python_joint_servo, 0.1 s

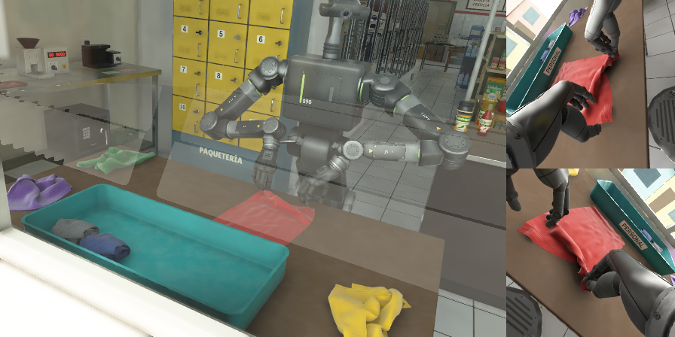R joints 29 37 -72 136 4 -90 66, 293 -71 838, 0 0 -100, 97 22 0, 0, tips 13 44 123, 21 45 124, 2 50 125, -12 47 122, -28 49 109. L joints 51 57 -84 132 38 -50 30, 309 106 850, 1 -1 -100, -60 80 -1, 44, tips 14 -16 124, 24 -76 127, 4 -74 126, -13 -76 122, -28 -76 110. Torso joints 330. Base. Camera 1541 459 1463, -84 -40 -38, -46 88 9
right.servo_j([0.502, 0.640, -1.256, 2.366, 0.076, -1.579, 1.148])
right.gripper.move(0.000)
right.move_thumb(0.013, 0.044, 0.123)
right.move_index(0.021, 0.045, 0.124)
right.move_middle(0.002, 0.050, 0.125)
right.move_ring(-0.012, 0.047, 0.122)
right.move_little(-0.028, 0.049, 0.109)
left.servo_j([0.898, 0.993, -1.471, 2.298, 0.660, -0.865, 0.518])
left.gripper.move(0.044)
left.move_thumb(0.014, -0.016, 0.124)
left.move_index(0.024, -0.076, 0.127)
left.move_middle(0.004, -0.074, 0.126)
left.move_ring(-0.013, -0.076, 0.122)
left.move_little(-0.028, -0.076, 0.110)
torso.move(0.330)
base.move(0.000, 0.000, 0.000)

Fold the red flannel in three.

right.move_thumb(0.020, 0.076, 0.105)
right.move_index(0.018, 0.028, 0.115)
right.move_middle(0.006, 0.038, 0.119)
left.servo_j([0.956, 0.982, -1.514, 2.265, 0.798, -0.790, 0.328])
left.gripper.move(0.048)
left.move_thumb(0.014, -0.014, 0.123)
left.move_index(0.022, -0.079, 0.126)
left.move_middle(0.004, -0.078, 0.126)
left.move_ring(-0.013, -0.078, 0.122)
left.move_little(-0.028, -0.080, 0.109)
